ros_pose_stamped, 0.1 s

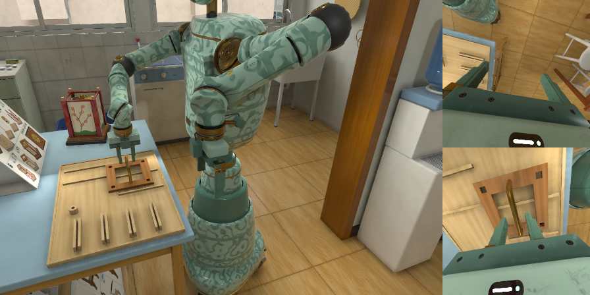R 399 -14 100, 1 -9 -100, -100 1 -1, 38. L 239 485 290, 1 -1 -100, -1 100 -1, 110. Base. Camera 454 1064 717, -34 -81 -48, -92 38 2
right_pose: {position: {x: 0.3991, y: -0.0142, z: 0.0996}, orientation: {x: 0.701, y: -0.712, z: 0.034, w: 0.026}}
right_gripper: {position: 0.0377}
left_pose: {position: {x: 0.2392, y: 0.4848, z: 0.2898}, orientation: {x: -0.005, y: 1.000, z: -0.006, w: 0.004}}
left_gripper: {position: 0.1100}
base: {forward: 0.0000, left: 0.0000, turn_left: 0.000}

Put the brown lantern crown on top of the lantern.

right_pose: {position: {x: 0.3994, y: -0.0142, z: 0.0840}, orientation: {x: 0.701, y: -0.712, z: 0.035, w: 0.025}}
left_pose: {position: {x: 0.2392, y: 0.4847, z: 0.2899}, orientation: {x: -0.005, y: 1.000, z: -0.006, w: 0.004}}
